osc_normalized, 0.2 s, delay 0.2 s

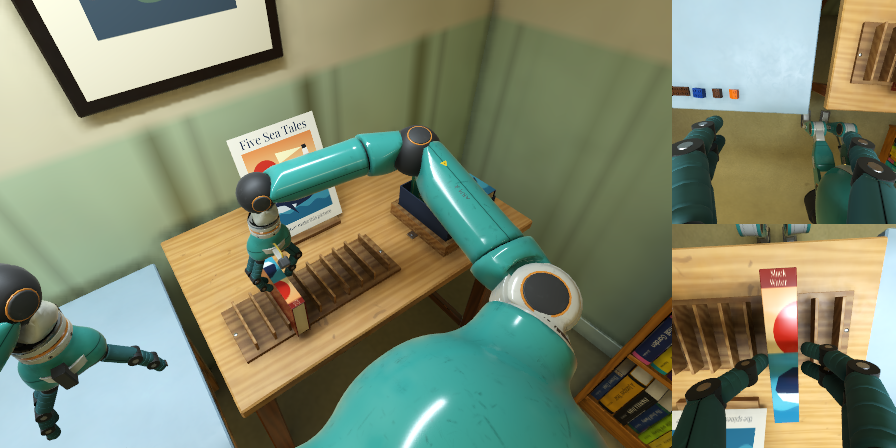R 488 19 125, -1 1 -100, 0 100 1, 35, tips 0 -26 145, 12 26 146, -12 26 146. L 359 345 240, 0 0 -100, 0 -100 0, 126, tips 0 75 145, 12 -74 147, -12 -74 147. Base. Camera -28 170 783, 61 -37 -70, -56 -83 -5

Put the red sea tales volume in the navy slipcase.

[0.000, 0.000, 0.000, 0.000, 0.000, 0.000, 0.78, 0.000, 0.007, -0.001, 0.000, -0.023, -0.002, 0.000, -0.017, -0.003, 0.000, 0.000, 0.000, 0.000, 0.000, 0.000, -1.00, 0.000, 0.000, 0.000, 0.000, 0.000, 0.000, 0.000, 0.000, 0.000, 0.000, 0.000, 0.000]
